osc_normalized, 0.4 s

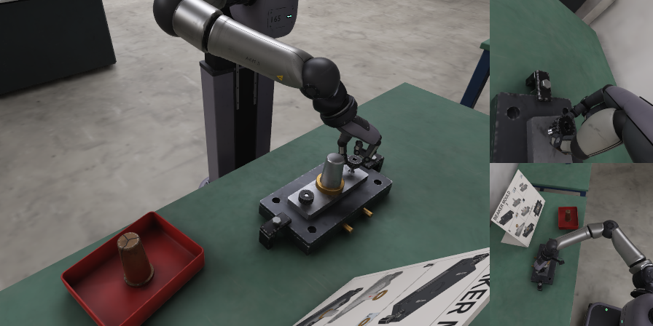R 574 -133 77, -1 0 -100, 62 79 0, 13, tips 13 21 104, 12 56 105, 6 38 53, -8 36 47. Base. Camera 923 -603 515, -66 40 -64, 52 86 1

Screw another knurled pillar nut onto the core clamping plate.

[-0.002, 0.000, -0.037, 0.002, 0.004, -0.303, 1.00, 0.000, 0.000, 0.000, 0.000, 0.000, 0.000, 0.000, 0.000, 0.000, 0.000, 0.000, 0.000, 0.000, 0.000, 0.000]
